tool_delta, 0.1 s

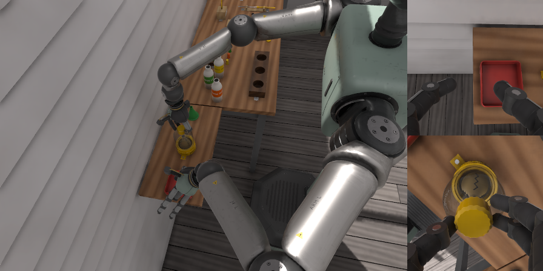R -164 886 614, 0 100 -1, -68 0 73, 34, tips 0 -27 145, 23 25 147, 0 25 147, -23 99 133. L -171 836 333, -60 78 17, 28 0 96, 40, tips 0 30 145, 23 -103 129, 0 -28 147, -23 -103 129. Base. Camera 1044, -7 84 54, 100 8 0

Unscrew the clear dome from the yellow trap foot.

R500500500500500500492t500502500i500495500m500495500r500505496 L500500500500500500499t500501500i500500500m500499500r500500500 B500500500
